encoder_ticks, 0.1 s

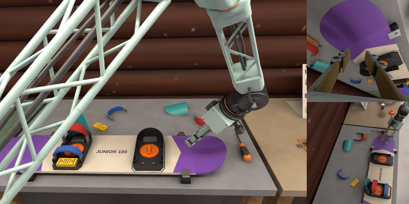R joints 54 45 104 46 48 44, 612 -497 121, 38 38 -84, -72 70 0, 50. Torso joints 145. Camera -93 -367 717, 86 5 -51, 4 -100 -3
2662,2556,3228,2567,2591,2548,50,145

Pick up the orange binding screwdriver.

2741,2606,3213,2746,2668,2450,50,145
